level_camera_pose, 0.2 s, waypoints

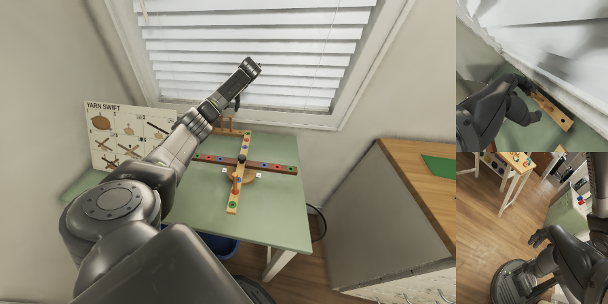R 363 340 -152, 0 100 0, -19 0 -98, 44, tips 15 17 125, 24 76 126, 6 76 125, -10 40 66, -21 39 60. L 1 397 708, 5 100 7, 82 0 -57, 44, tips 15 -18 124, 23 -76 125, 6 -76 125, -10 -40 66, -21 -39 60. Base. Head 45 43. Camera 1382, -2 70 71, 100 3 0
R591585212500600500481500402044t500500500i500500500m500500500r500500500l500500500 L500599427505600507582500443044t500500500i500500500m500500500r500500500l500500500 B500500500 E500500

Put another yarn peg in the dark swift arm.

Rl501500499 L500603428505600507584500446044
